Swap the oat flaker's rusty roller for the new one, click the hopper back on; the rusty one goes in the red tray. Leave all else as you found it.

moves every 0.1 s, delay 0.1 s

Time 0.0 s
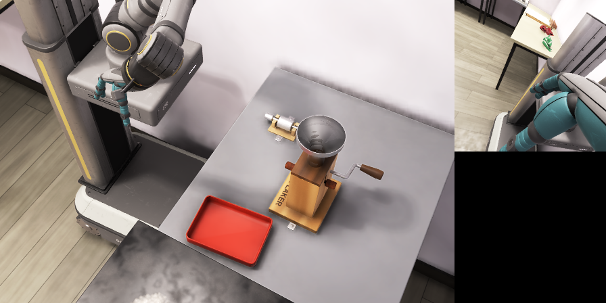C554 R436697422478596481433500574081t513490603i518589604m503590605e469668490

hold
R500500499
R500502497500497498500
R499506493500493495500
R498511488501486491500e495496502
R498516483500480487500e494494503
R499520477500473483500e491492503
R501523472498467480500e488490505
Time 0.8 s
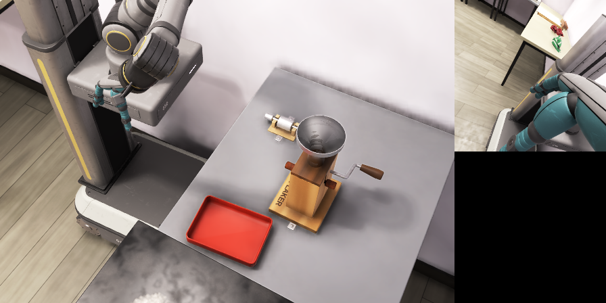C554 R436702417494598479421508561081t513490603i518589604m503590605e467667490

R503525467496461478500e485488505
R506526463492456478500e482486507
R508524461488452479500e480485508
R510522459483450481500e477484509
R510518458477449484500e474484509
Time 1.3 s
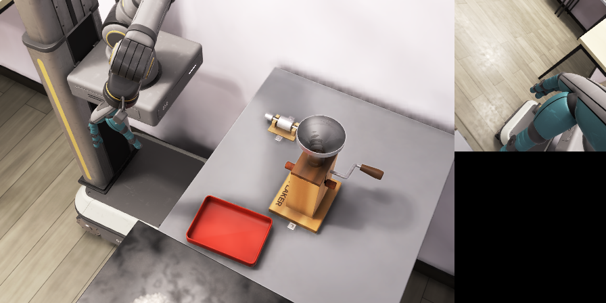C554 R439710405530593478407534515081t513490603i518589604m503590605e460662492

R507513458472450489500e471484509
R502509460467454495500e469485509
R494505463463460503500e467485509
R484504467461467511500e465486509
R474503473462476518500e464488509
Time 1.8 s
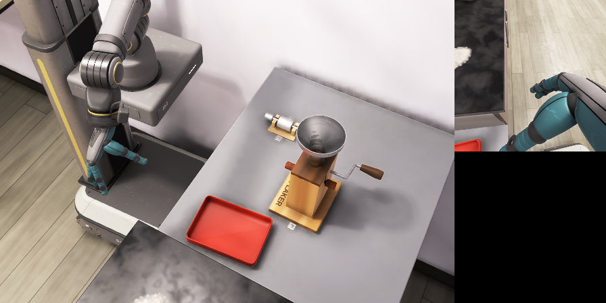C554 R441714390555579472424534445081t513490603i518589604m503590605e449656495

R471503480464486522500e461489508
R481498485467498518500
R504491490472507505500e453492509
R529484496479514490500e450495507
R545482505489517478500
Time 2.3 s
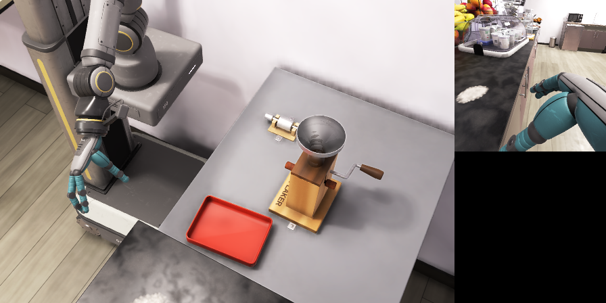C554 R436713381545570444429490430081t513490603i518589604m503590605e433652498

R552486516499518472500
R558491529508515472500e456504501
R571494543515508478500
R588494557517498490500
R599491566514488503500
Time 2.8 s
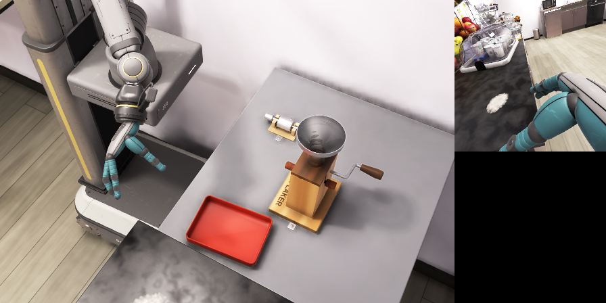C554 R458708389553555436417516446081t513490603i518589604m503590605e417653499

R601489571509481513500e510498502
R593490571504477518500e519497505
R581493569502477519500e521496507
R567496564501479518500
R553499556500482516500
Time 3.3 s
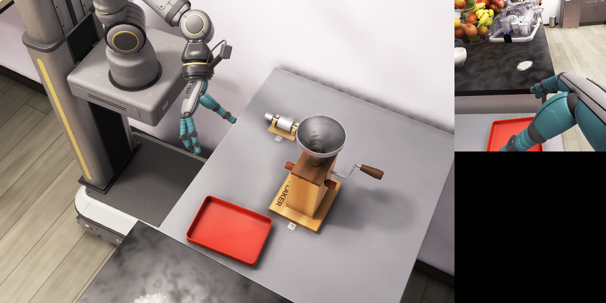C554 R493705416555570455430510429081t513490603i518589604m503590605e422652500

R540501547500485513500
R528501535500489509500
R518501523500493506500
hold
hold
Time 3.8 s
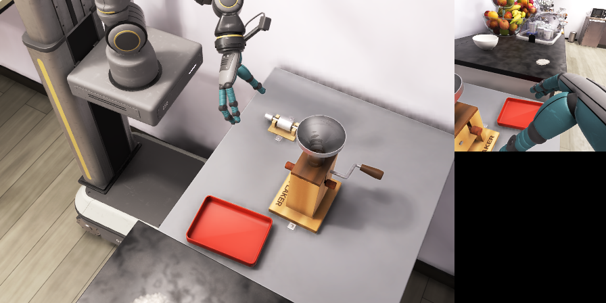C554 R506706432551578464442500418081t513490603i518589604m503590605e426652501

hold
hold
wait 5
R504501498500501499500t500503501i500497501m500497500
R508503498499504498500t500509501i500491501m500491500
R515506498497508497500t500512501i500489501m500488500
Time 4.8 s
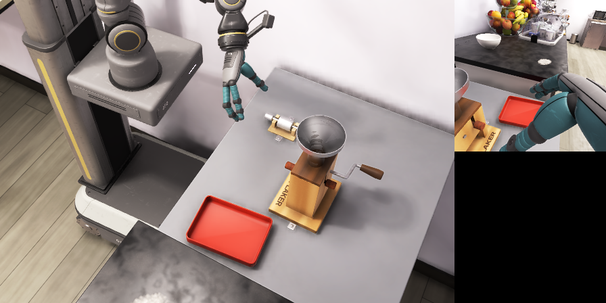C554 R507706433551578464442500419081t513492604i518586605m503587605e427652502

R522509499495512495500t500504501i500497501m500498500
R528511499493515494500t500513501i500491501m500496500
R532513499492517493500t500502500i500497500m500497500
R535514498491519492500t500501499i500499499
R536515498490520492500t500498499i500502499m500497500
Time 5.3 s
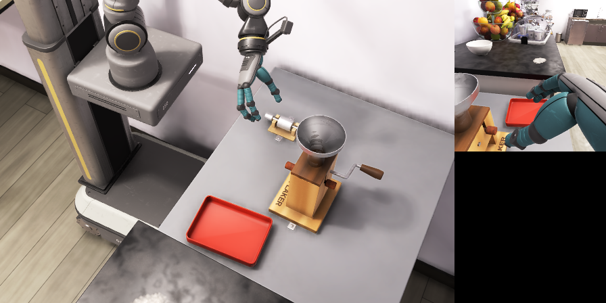C554 R517709432548571448427498431061t513503605i518576606m504578605e445654506

R537515498490520492500t500505500i500498500m500497500
R536516496491519492500t501520499i500488500m500492499
R536518492492518493500t500501500i500501500m500499500
R535520486493515493500t500494499i500503499m500502500
R528518483495511495500
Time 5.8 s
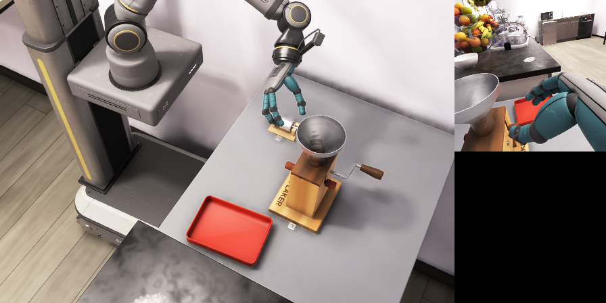C554 R531715429538559429412499452054t513508605i518575606m504574605e469665509

R519515483
R510509488
Rt500499500
hold
R500500498
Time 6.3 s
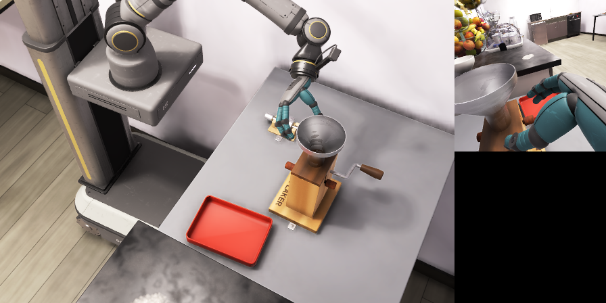C554 R536719425536556425410500457062t513502604i518577605m504577605e476671507

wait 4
R500499500
hold
hold
R501500495498500500500t500506500i500494500m500495500
R503502490497500499500
R505505482496500498500t500506500i500494500m500495500
R507507477495500497500t500506500i500494500m500495500
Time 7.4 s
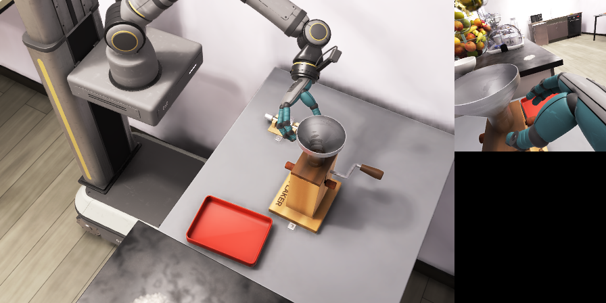C554 R537719422536554424410500457052t513507604i518571605m504572605e477673506

R507507474494500497500t500505500i500495500m500495500
R508507473494500497500t500505500i500495500m500495500
R507505477495500498500t500504500i500495500m500495500
R506503482t500504500i500495500m500495500
R504501489t500504500i500495500m500495500
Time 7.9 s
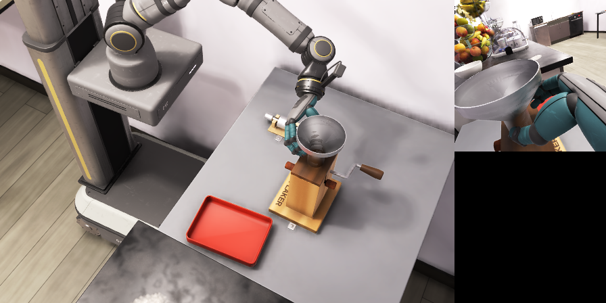C554 R540721413538547420410500457037t513514604i518563605m504564605e482679502

Rt500504500i500495500m500495500
Rt500499500i500496500m500495500
Ri500501500m500495500
Ri500501500m500495500
Rt500501500i500499500m499500500
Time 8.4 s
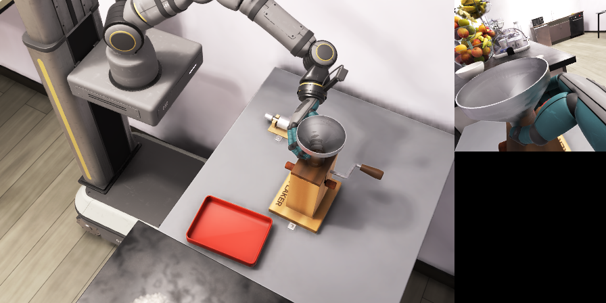C554 R540721412538547420410500457033t513513604i518560605m503559605e482679501

Rt501509499i500494499m500499499
Rt501517497i500490498m500496498
Rt501520496i500488497m501494498
hold
Rt501519496i499487497m500493498
R499496499
R499492499
R499488499t502519496
R499484500
R499484500
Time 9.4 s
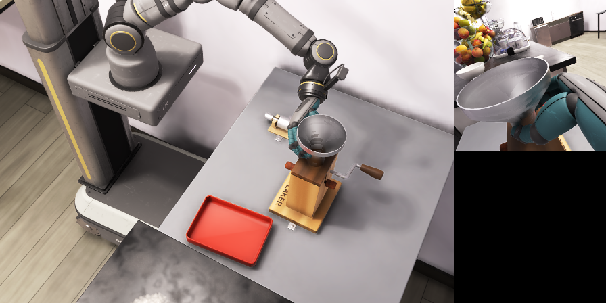C554 R540719412538547420410500457030t512515604i517559605m503558605e481678501

R500482500
R500481499
R500482499
R500487499
R500492500
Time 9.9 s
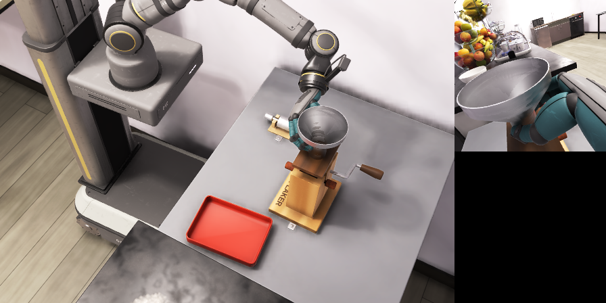C554 R540713412538547420410500457030t512515604i517559605m503558605e480677501

hold
hold
hold
hold
R493499504500498500500
R485499510500496500500
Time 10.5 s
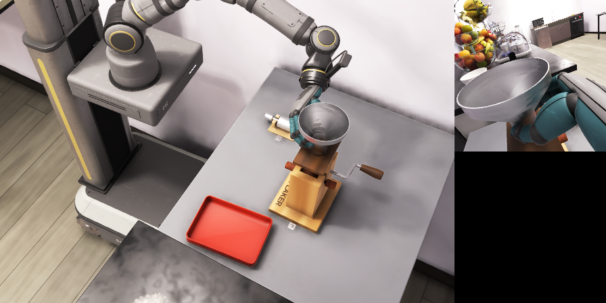C554 R540711412538547420410500457030t512515604i517559605m503558605e479676501

R472499520500492500500
R460500530500489500500
R450507537500487500500
R445517541501485500500
R447533539501486500500
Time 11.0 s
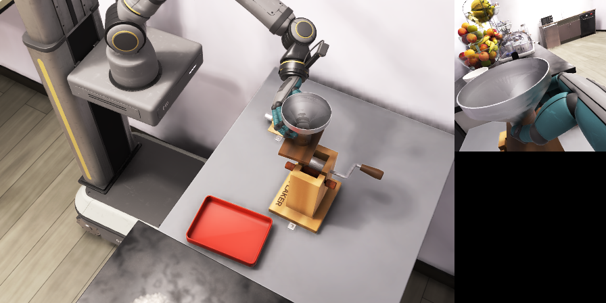C554 R528712421547546425416500447030t512515604i517559605m503558605e463661509

R454547534501487501500
R466561526501490501500e492497509
R478570517
R487574510
R493575504
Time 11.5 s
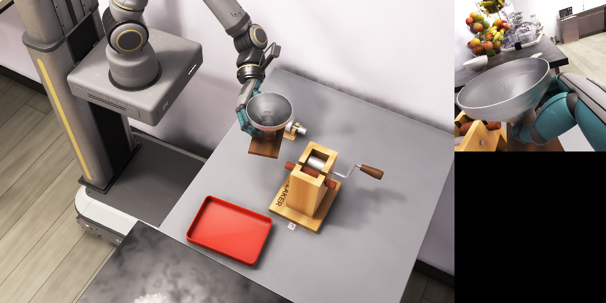C554 R514731433558547433424499435030t512515604i517559605m503558605e459659512

R496568501
R498559500
R498544500502500500500
R498530500
R499516500
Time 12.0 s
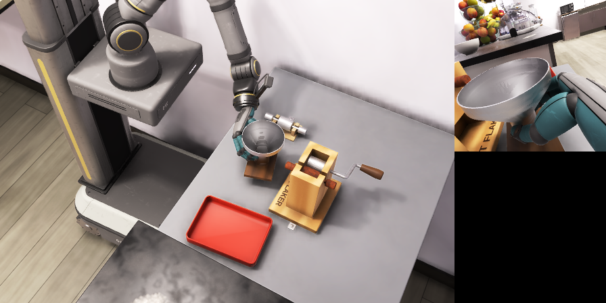C554 R513754434557547433424499435030t512515604i517559605m503558605e475671516

hold
R500502499
hold
R500500499
hold
Rt501515497i500491498m500495499
